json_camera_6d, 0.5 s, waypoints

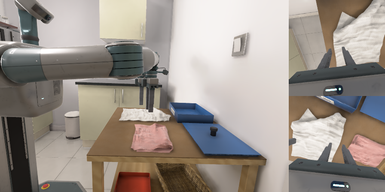R 27 67 791, -3 98 18, 22 19 -96, 44. L -22 43 1000, -4 98 18, 4 18 -98, 44. Base. Camera 278, 4 -98 -18
{"right": {"position": [0.027, 0.067, 0.791], "rotation": [0.976, -0.008, 0.219, 0.217, 0.186, -0.958], "gripper": 0.044}, "left": {"position": [-0.022, 0.043, 1.000], "rotation": [0.998, 0.028, 0.048, 0.042, 0.182, -0.982], "gripper": 0.044}, "base": [0.000, 0.000, 0.000]}

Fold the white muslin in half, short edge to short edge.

{"right": {"position": [-0.011, 0.085, 0.793], "rotation": [0.998, 0.024, 0.062, 0.056, 0.184, -0.981], "gripper": 0.044}, "left": {"position": [-0.020, 0.048, 0.999], "rotation": [0.998, 0.030, 0.051, 0.045, 0.185, -0.982], "gripper": 0.044}, "base": [0.000, 0.000, 0.000]}
